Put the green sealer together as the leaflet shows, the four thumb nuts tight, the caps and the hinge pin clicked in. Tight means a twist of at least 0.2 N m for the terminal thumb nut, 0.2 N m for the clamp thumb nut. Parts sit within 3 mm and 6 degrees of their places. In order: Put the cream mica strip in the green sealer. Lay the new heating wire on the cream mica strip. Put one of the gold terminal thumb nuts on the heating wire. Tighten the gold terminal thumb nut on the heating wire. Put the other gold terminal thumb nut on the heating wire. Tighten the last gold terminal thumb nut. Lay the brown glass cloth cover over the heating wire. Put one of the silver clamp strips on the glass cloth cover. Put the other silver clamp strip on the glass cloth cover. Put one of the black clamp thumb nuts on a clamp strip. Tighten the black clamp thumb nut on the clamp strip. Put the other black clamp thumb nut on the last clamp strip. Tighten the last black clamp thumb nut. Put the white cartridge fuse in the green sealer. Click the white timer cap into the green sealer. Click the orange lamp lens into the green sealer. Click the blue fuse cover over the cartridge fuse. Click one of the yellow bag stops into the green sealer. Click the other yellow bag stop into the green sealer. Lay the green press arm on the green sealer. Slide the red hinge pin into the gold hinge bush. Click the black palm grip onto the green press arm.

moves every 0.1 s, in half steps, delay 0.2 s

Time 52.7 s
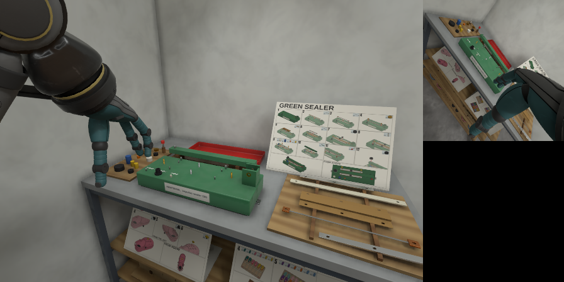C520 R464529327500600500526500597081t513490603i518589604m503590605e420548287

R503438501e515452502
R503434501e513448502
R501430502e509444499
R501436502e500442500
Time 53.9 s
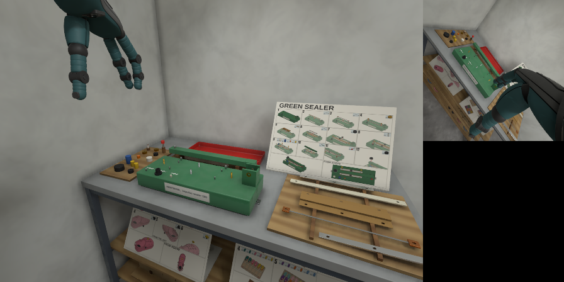C520 R464500327500600500526499596081t513490603i518589604m503590605e423522288

R501436502e497440502
R503438501e497440502
R503438501e497440502
R503440501e497440502
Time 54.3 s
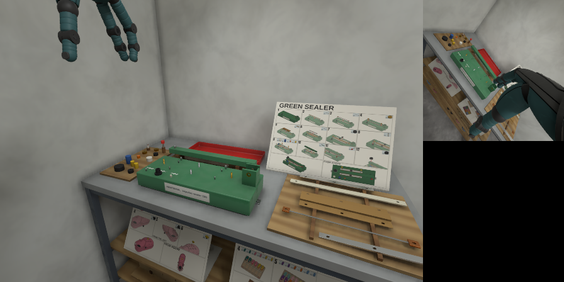C520 R463490327501600501526499596081t513490603i518589604m503590605e423512288

R501436502e497440502
R501438502e497440502
R501436502e497440502
R503438501e497440502
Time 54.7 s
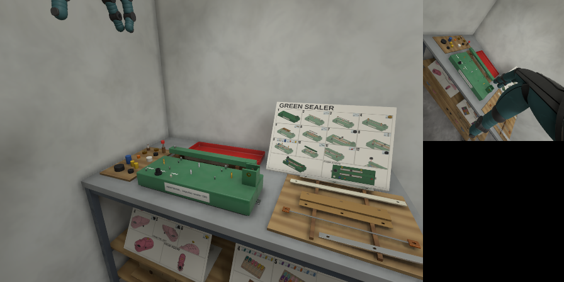C520 R463480327501600500526499596081t513490603i518589604m503590605e423502288

R503440501e495440503
R503446501e492440502
R502454503e478440499
R502466503e480454498
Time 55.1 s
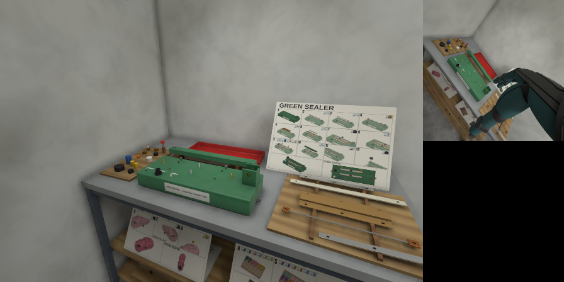C520 R464470327500600500526500596081t513490603i518589604m503590605e423492287

R501478502e487470498
Re497488499
hold
hold
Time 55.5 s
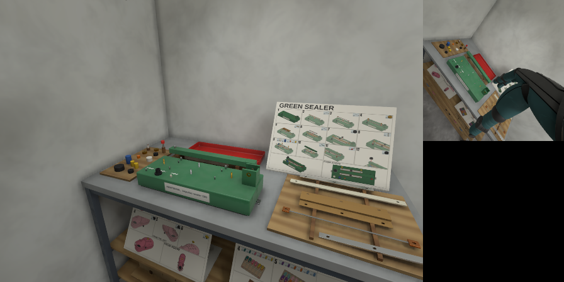C520 R464464327500600500526500597081t513490603i518589604m503590605e420483287

hold
B502499499
B508496497
B518491494
B528486490
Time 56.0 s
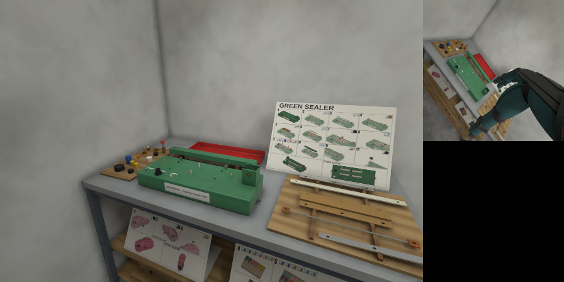C520 R464464327500600500526500596081t513490603i518589604m503590605e420483288

B538481486
B546477483
B553473481
B558470479
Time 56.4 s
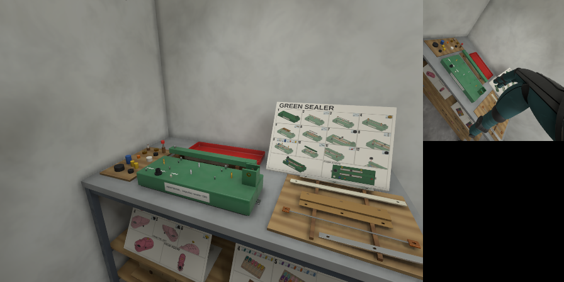C520 R473464334500600500529500596081t513490603i518589604m503590605e429483296

B562468478
B563467477
B563468477
B562469477
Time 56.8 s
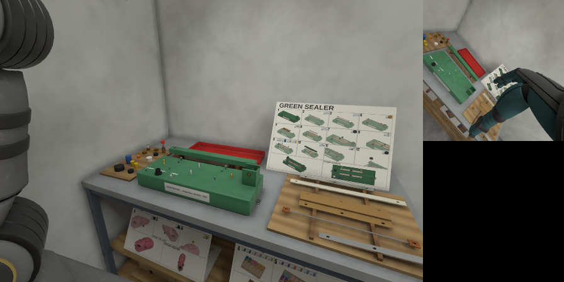C520 R494464348500600500534500594081t513490603i518589604m503590605e448483313

B559470479
B553473481
B546477483
B537481486
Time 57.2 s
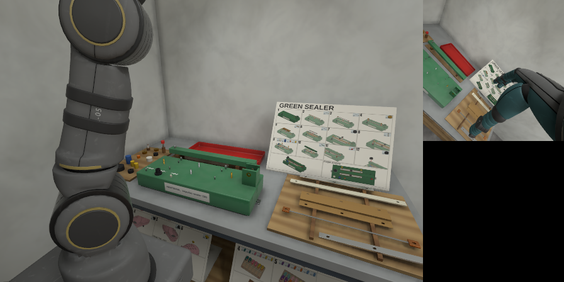C520 R519464363500600500540500592081t513490603i518589604m503590605e470483330

B528485489
B518491493
B509496497
hold
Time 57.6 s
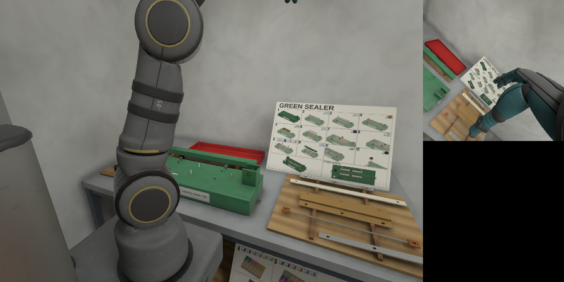C520 R535464371500600500544500590081t513490603i518589604m503590605e485483341

hold
hold
hold
hold
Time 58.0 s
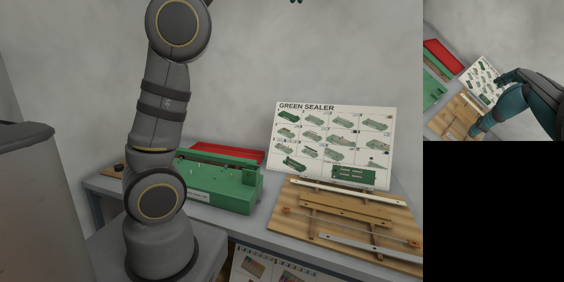C520 R537464372500600500544500590081t513490603i518589604m503590605e487483342

R501500502
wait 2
R517526508t500502501i500498501m500497500
R534556517t500508501i500492501m500492500
R549590526t500511501i500489501m500488500
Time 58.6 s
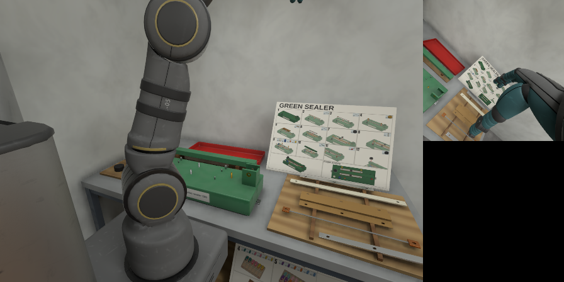C520 R537464372500600500544500590081t513490603i518589604m503590605e486483342

R559608532t500512500i500488500m500488500
R563618534t500512500i500489500m500488500
R567620537501502497500t500512500i500489500m500488500
R567622537t500513500i500488500m500488500
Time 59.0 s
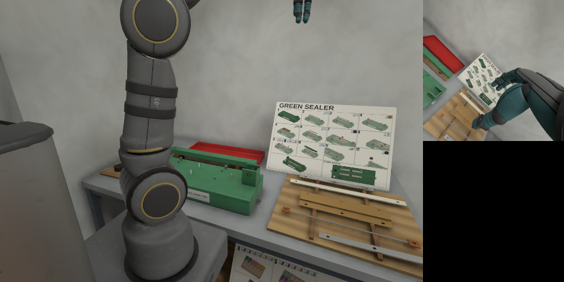C520 R543476375499600500544500590066t513500605i518578606m503578605e478481340

R568622536t500506500i500498500m500499500
R567622534502502499500t501519497i500489499m500495499
R567620534t500502500i500496500m500496500
R567620534t500501500
